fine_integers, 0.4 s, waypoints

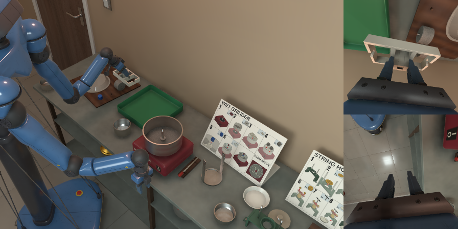R 568 -268 918, 0 0 -100, 73 68 0, 36. L 444 566 977, 38 32 -87, -64 77 0, 37. Base. Camera 656 -1190 2278, 4 72 -69, 100 -5 0
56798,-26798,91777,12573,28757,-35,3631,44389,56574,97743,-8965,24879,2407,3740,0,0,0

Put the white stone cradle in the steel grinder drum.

56780,-26809,91781,12574,28759,-20,3631,50296,43021,100399,-9215,24727,2498,86,4,3,-3
